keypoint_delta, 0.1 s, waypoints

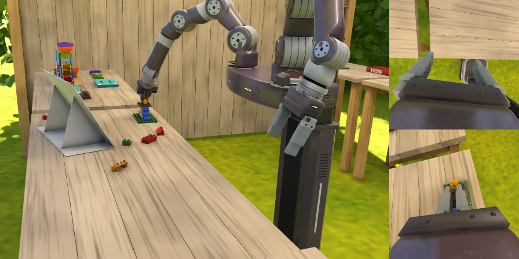R -237 437 1957, -22 69 69, 95 0 31, 14. L 216 299 912, -39 92 1, -22 -10 97, 94. Base. Camera 543, 1 29 96, 100 -3 0

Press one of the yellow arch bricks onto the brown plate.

R499506500514501504487501495 L500500500501500499501501499 B500500500
